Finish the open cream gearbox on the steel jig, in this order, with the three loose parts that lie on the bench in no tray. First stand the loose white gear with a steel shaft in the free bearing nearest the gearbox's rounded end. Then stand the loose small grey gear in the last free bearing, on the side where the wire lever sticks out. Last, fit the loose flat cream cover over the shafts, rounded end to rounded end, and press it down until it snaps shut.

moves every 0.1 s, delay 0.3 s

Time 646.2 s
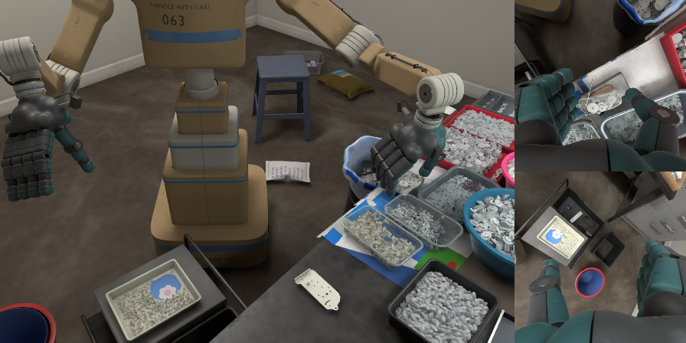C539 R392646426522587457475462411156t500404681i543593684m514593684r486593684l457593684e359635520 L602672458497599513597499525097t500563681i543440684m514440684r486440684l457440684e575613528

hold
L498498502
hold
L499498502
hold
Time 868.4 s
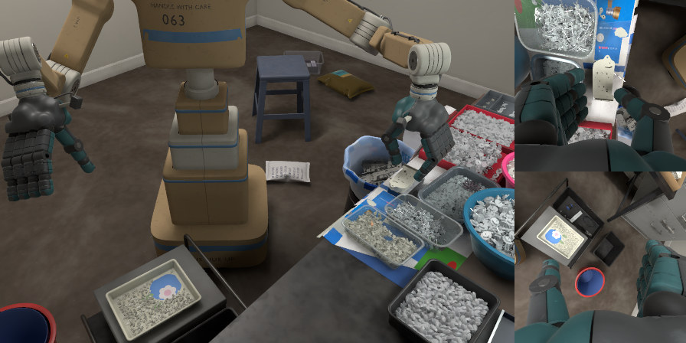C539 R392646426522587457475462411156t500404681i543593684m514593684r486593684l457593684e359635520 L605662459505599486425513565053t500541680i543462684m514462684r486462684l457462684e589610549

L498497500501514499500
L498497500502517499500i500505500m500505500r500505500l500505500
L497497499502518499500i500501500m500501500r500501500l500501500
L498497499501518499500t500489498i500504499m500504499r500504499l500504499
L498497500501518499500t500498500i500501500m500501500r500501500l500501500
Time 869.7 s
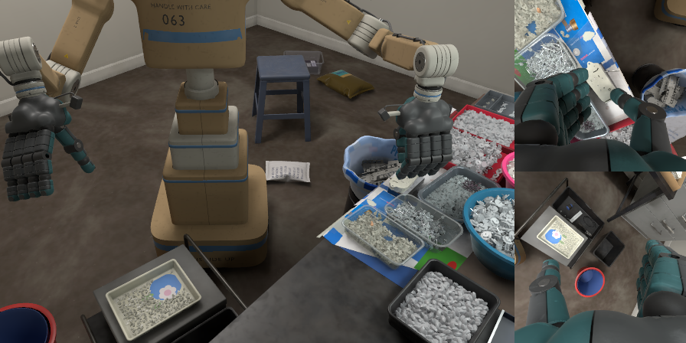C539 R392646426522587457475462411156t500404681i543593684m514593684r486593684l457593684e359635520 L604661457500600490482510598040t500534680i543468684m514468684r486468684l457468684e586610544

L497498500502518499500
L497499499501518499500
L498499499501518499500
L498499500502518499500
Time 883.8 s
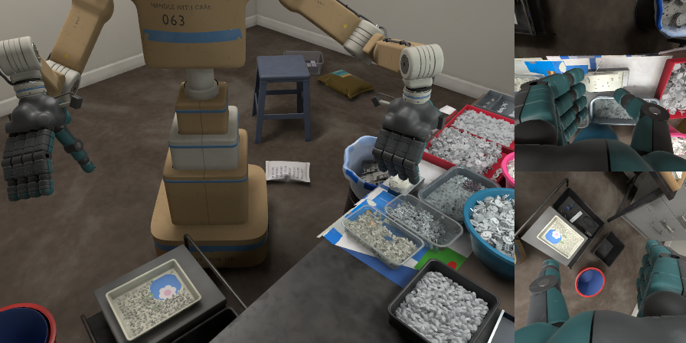C539 R392646426522587457475462411156t500404681i543593684m514593684r486593684l457593684e359635520 L600659455512599490573498568058t500542680i543459683m514459683r486459683l457459683e583613541

L491494509489500489500
L491494510489500489500
L491494510488500489500
L491495510488501489500
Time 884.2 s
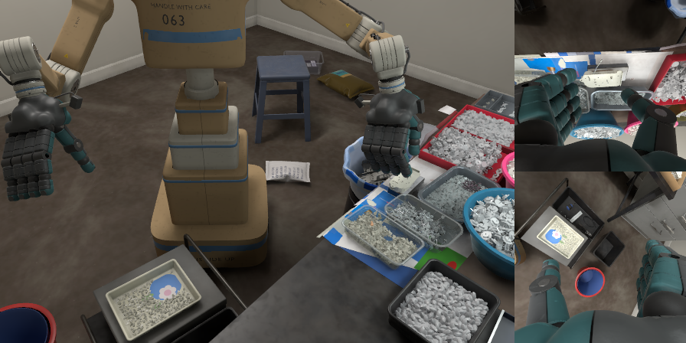C539 R392646426522587457475462411156t500404681i543593684m514593684r486593684l457593684e359635520 L598657458527593475573497568082t500555680i543447683m514447683r486447683l457447683e588616555

L492495510489501489500
L493495508491500490500
L494495506493500492500
L497496504496500495500
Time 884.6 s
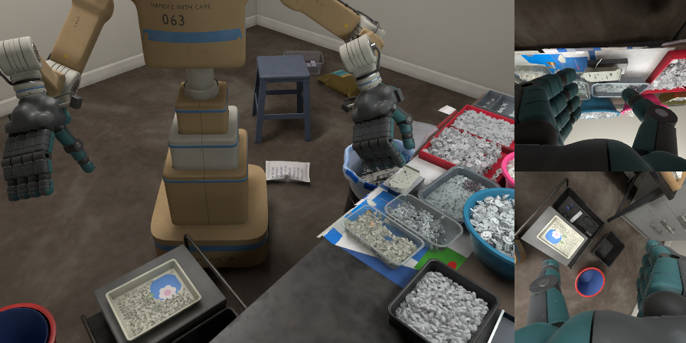C539 R392646426522587457475462411156t500404681i543593684m514593684r486593684l457593684e359635520 L594655462543579457573497569084t500556680i543447683m514447683r486447683l457447683e589619567

hold
hold
L499499501
hold
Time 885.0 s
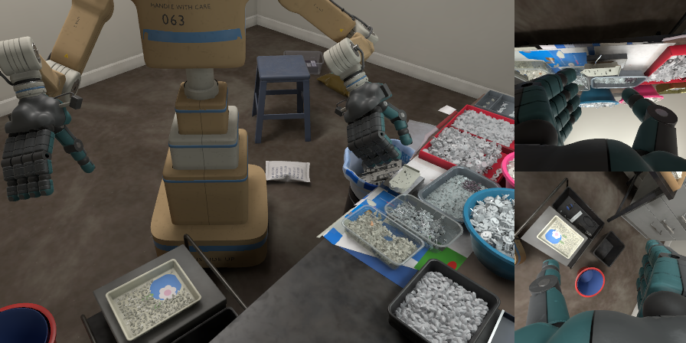C539 R392646426522587457475462411156t500404681i543593684m514593684r486593684l457593684e359635520 L592653464551570450572496569084t500556680i543447683m514447683r486447683l457447683e586625573

hold
L496491504t500503500i500497500m500497500r500497500l500497500
L493483508501500501500t500508500i500492500m500492500r500492500l500492500
L490475511t500513500i500488500m500488500r500488500l500488500
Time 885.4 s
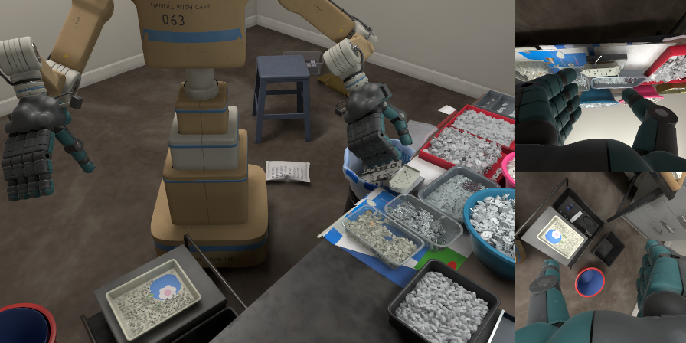C539 R392646426522587457475462411156t500404681i543593684m514593684r486593684l457593684e359635520 L592654464551570451572496569084t500556680i543447683m514447683r486447683l457447683e586625573

L488471512501500501500
L487469513501500501500
L487469513501500501500
L489474512
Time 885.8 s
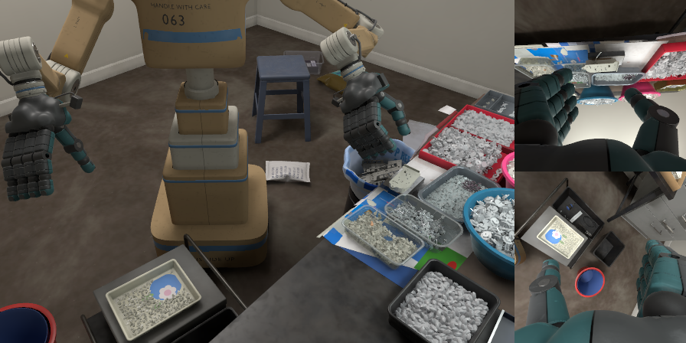C539 R392646426522587457475462411156t500404681i543593684m514593684r486593684l457593684e359635520 L590648466550571451572496569096t500562681i543440683m514440683r486440683l457440683e589620573

L492480510501500501500
L496488506
hold
hold
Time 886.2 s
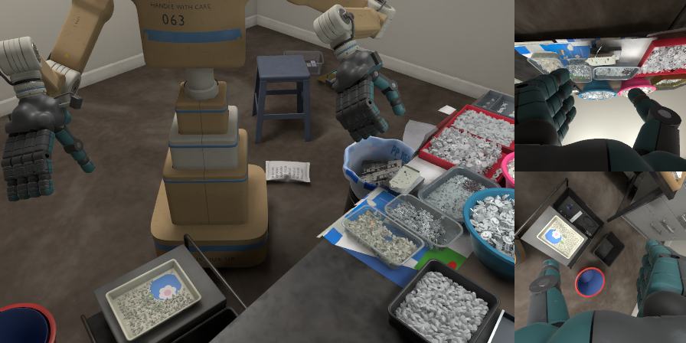C539 R392646426522587457475462411156t500404681i543593684m514593684r486593684l457593684e359635520 L584635472549572451573497569109t500569681i543434683m514434683r486434683l457434683e596606571

hold
hold
hold
hold
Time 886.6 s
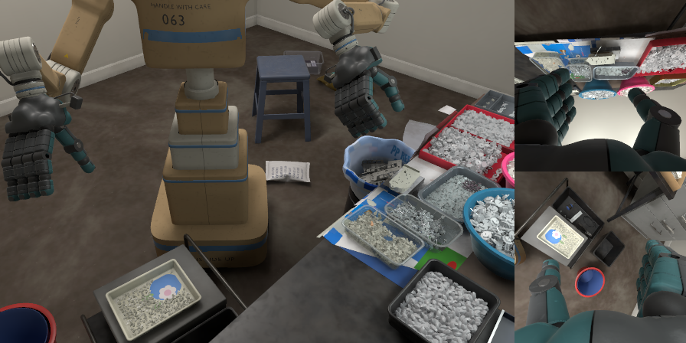C539 R392646426522587457475462411156t500404681i543593684m514593684r486593684l457593684e359635520 L583634472549573452573497569109t500569680i543434683m514434683r486434683l457434683e597602571

hold
hold
hold
hold
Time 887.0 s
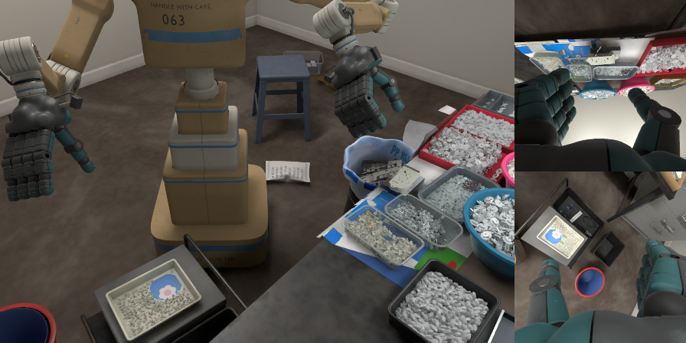C539 R392646426522587457475462411156t500404681i543593684m514593684r486593684l457593684e359635520 L583634472549573452573497569109t500569680i543434683m514434683r486434683l457434683e597602571

hold
hold
hold
hold
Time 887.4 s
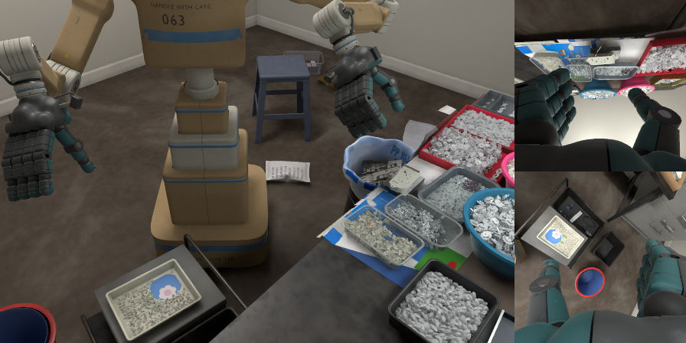C539 R392646426522587457475462411156t500404681i543593684m514593684r486593684l457593684e359635520 L583634472549573452573497569109t500569680i543434683m514434683r486434683l457434683e597602571

done
